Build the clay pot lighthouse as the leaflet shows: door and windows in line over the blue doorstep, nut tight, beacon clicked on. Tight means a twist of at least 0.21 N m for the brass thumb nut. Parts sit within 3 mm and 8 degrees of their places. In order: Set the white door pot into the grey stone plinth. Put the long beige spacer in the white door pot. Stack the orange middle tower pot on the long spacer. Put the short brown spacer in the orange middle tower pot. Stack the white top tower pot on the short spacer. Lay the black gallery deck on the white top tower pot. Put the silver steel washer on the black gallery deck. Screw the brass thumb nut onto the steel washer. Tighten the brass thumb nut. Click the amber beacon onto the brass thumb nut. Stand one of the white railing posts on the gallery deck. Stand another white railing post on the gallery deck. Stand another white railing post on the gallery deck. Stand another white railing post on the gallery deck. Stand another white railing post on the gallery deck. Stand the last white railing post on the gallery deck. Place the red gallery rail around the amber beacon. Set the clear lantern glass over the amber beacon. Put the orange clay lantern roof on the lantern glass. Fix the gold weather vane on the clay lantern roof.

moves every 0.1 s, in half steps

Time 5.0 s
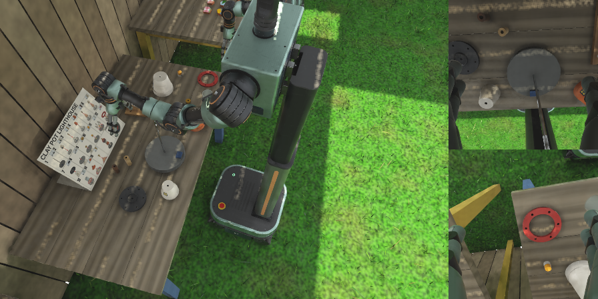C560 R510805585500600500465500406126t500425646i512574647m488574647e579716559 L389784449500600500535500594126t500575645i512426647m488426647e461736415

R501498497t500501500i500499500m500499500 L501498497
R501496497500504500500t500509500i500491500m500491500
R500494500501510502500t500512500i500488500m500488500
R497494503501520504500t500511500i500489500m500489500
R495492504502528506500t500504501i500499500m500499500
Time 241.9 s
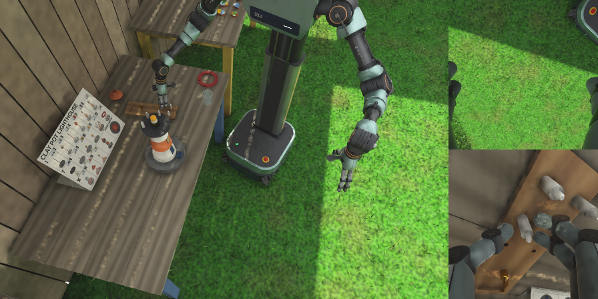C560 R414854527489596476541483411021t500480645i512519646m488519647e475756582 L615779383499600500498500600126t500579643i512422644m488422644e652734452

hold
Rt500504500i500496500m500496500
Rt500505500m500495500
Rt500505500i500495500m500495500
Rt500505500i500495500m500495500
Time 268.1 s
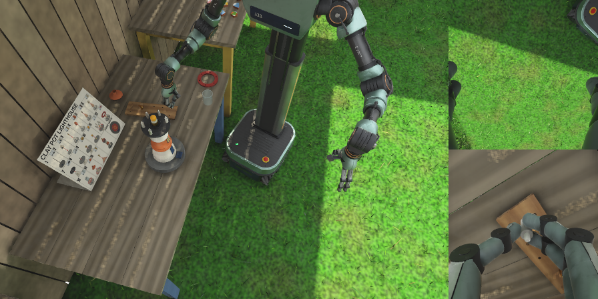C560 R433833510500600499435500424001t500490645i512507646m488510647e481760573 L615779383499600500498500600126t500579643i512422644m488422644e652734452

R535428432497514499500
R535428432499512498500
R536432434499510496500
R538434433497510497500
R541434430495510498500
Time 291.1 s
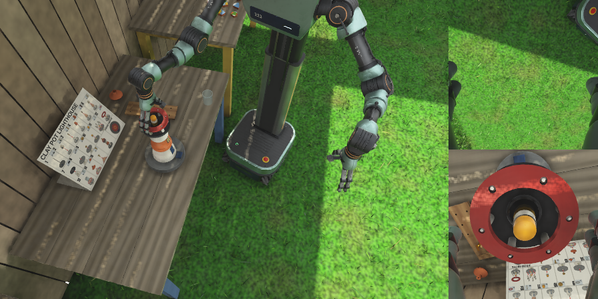C560 R424776449499600500465500406126t500422644i512577645m488576645e471729514 L615779382499600500498500600126t500579643i512422644m488422644e652734452

R501442502500494500500t500514502i500489502m500486502
R509454501501484502500
R521480499501472504500t500509500i500487501m500489500
R535504498501464504500t500507499i500488500m500490499
R542514498501462504500t500506500i500489500m500490500
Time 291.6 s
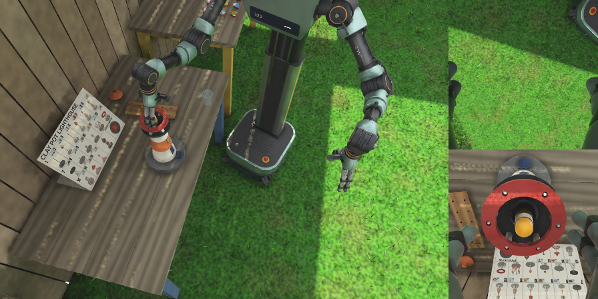C560 R429770448496600501487500401100t500440646i512558647m488557647e473730512 L615779382499600500498500600126t500579643i512422644m488422644e652734452

R548522504501462504500t500505500i500489500m500489500
R552526513499462504500t500506500i500488500m500489500
R551532529499462504500t500507500i500489500m500496500
R545538541499464504500t500508500i500496500m500496500
R539544560498464505500t500508500i500497500m500497500
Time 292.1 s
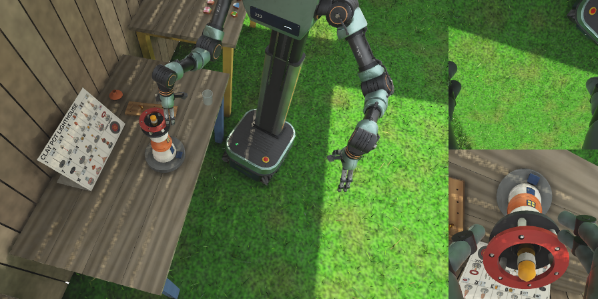C560 R443779454492600498522500402080t500449646i512546647m488547647e486744518 L615779382499600500498500600126t500579643i512422644m488422644e652734452

R533546580498464507500t500498500i500498500m500498500
R526546595498468507500t500504500i500492499m500493499
R517544600498472505500i500499500m500499500
R511544602498476505500t500502500
R509544601498478505500t500507499i500498500m500496500
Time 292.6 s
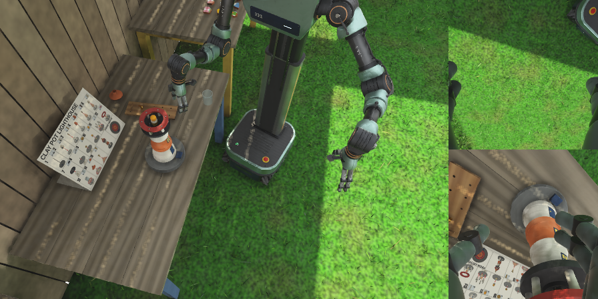C560 R449792479487599493548500412073t500453646i512543647m488543647e496761543 L615779383499600500498500600126t500579643i512422644m488422644e652734452

R509544603498480505500t500502500i500502500m500501500
R510542605498482505500
R512542604498484505500
R514544603498486505500t500499500i500501500
R521546601495488504500
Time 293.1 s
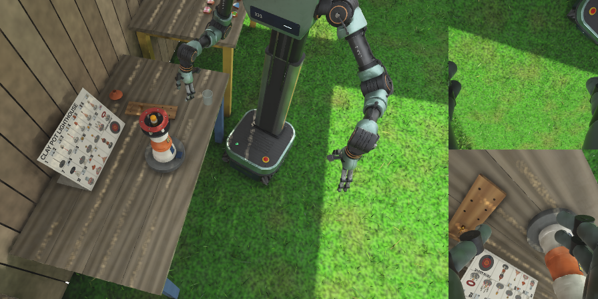C560 R453804506483598488561501421071t500455646i512544647m488544647e498765579 L615779383499600500498500600126t500579643i512422644m488422644e652734452

R527548599495488504500
R534548594495490504500
R543550589495494504500
R552552581495496504500
R561554576496496506500
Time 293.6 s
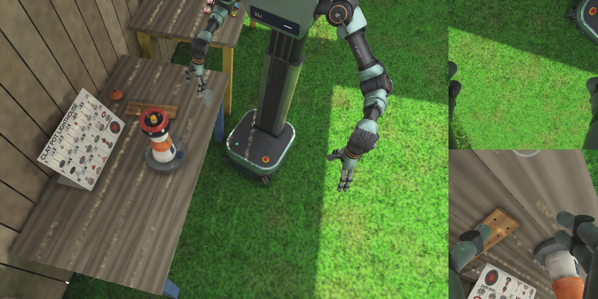C560 R465818530480596482567500426072t500455646i512544647m488544647e505754611 L615779383499600500498500600126t500579643i512422644m488422644e652734452

R567556569496498506500
R570556558496502506500
R563552545495504504500
R555546534495504504500
R537538521497504503500
